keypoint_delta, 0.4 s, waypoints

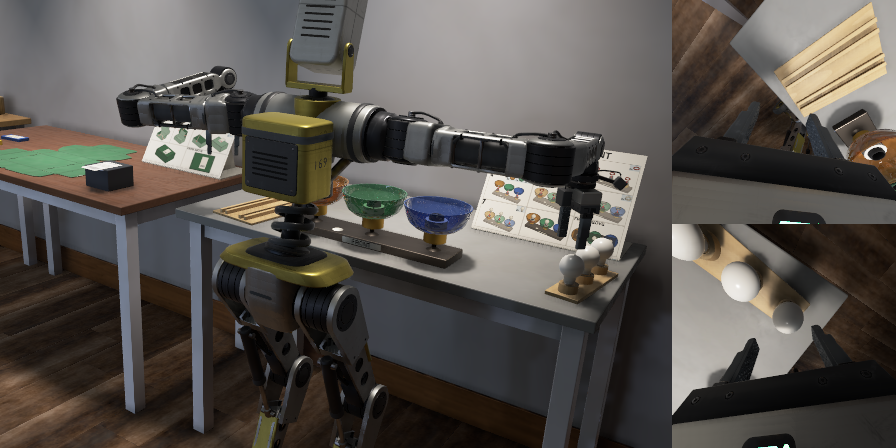R 555 460 1421, 0 100 0, 16 0 -99, 74. L -309 401 1907, 0 100 0, 100 0 6, 66. Base. Camera 599, 1 30 95, 100 -5 0

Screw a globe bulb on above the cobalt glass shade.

R510502494490500497509499501 L500500500
